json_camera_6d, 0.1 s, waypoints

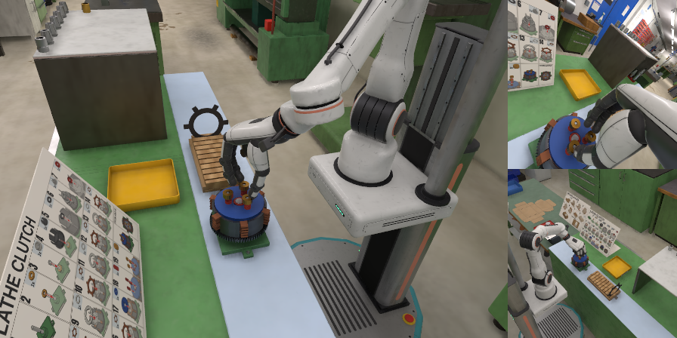R -25 29 829, -9 79 60, -74 -46 49, 38, tips 29 28 178, 34 88 178, 9 87 178, -14 57 94, -30 56 84. Base. Camera 1498, 4 -81 -59
{"arm": {"position": [-0.025, 0.029, 0.829], "rotation": [-0.667, 0.400, -0.629, -0.739, -0.462, 0.490], "gripper": 0.038, "thumb": [0.029, 0.028, 0.178], "index": [0.034, 0.088, 0.178], "middle": [0.009, 0.087, 0.178], "ring": [-0.014, 0.057, 0.094], "little": [-0.030, 0.056, 0.084]}, "base": [0.000, 0.000, 0.000]}

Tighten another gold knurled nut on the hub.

{"arm": {"position": [-0.024, 0.036, 0.844], "rotation": [-0.540, 0.470, -0.699, -0.835, -0.407, 0.371], "gripper": 0.025, "thumb": [0.021, 0.040, 0.176], "index": [0.034, 0.086, 0.178], "middle": [0.009, 0.086, 0.178], "ring": [-0.014, 0.057, 0.093], "little": [-0.030, 0.056, 0.084]}, "base": [0.000, 0.000, 0.000]}
